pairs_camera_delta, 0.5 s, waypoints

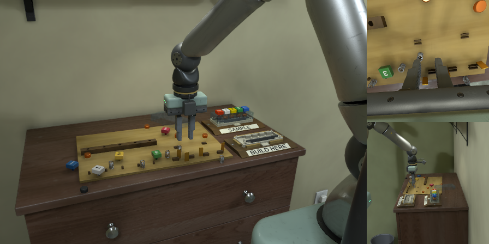R 4 38 883, -1 92 39, 96 -10 27, 23. Base. Camera 433, 2 -92 -38

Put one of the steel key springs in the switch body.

position x=-14 y=+1 z=-3 rotation rx=+0.1 ry=-5.3 rz=-1.5
